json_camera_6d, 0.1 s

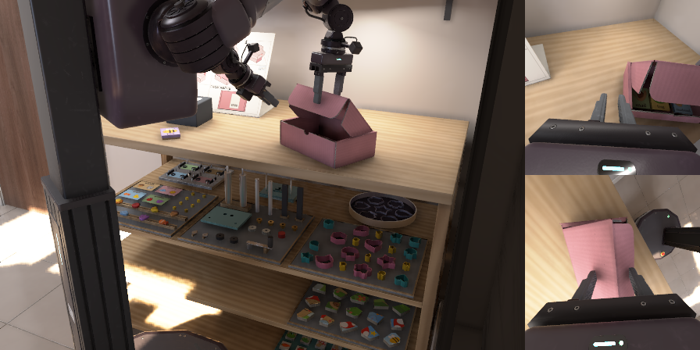R 174 -206 1330, -8 94 34, -81 13 -57, 59. L 26 -215 1445, 62 41 67, 60 30 -74, 20. Base. Camera 506, 0 -92 -40
{"right": {"position": [0.174, -0.206, 1.330], "rotation": [0.580, 0.322, -0.748, -0.810, 0.133, -0.571], "gripper": 0.059}, "left": {"position": [0.026, -0.215, 1.445], "rotation": [0.505, -0.861, 0.065, 0.602, 0.297, -0.742], "gripper": 0.020}, "base": [0.000, 0.000, 0.000]}

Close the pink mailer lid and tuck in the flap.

{"right": {"position": [0.172, -0.196, 1.329], "rotation": [0.590, 0.325, -0.739, -0.807, 0.270, -0.525], "gripper": 0.051}, "left": {"position": [0.020, -0.238, 1.451], "rotation": [0.567, -0.803, 0.182, 0.588, 0.241, -0.772], "gripper": 0.017}, "base": [0.000, 0.000, 0.000]}
